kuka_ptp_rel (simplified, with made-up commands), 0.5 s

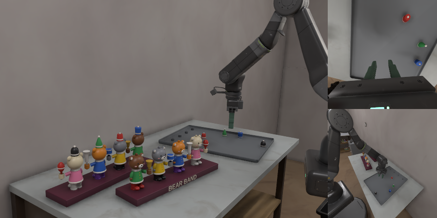R joints 15 38 95 1 47 -25, 481 -181 105, 0 1 -100, 17 -99 -1, 34. Torso joints 441. Base. Camera 254 1192 458, 37 -91 -21, -93 -38 2

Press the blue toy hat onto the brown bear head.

PTP_REL {A1 13.52, A2 6.48, A3 -7.49, A4 0.22, A5 1.05, A6 -1.46}
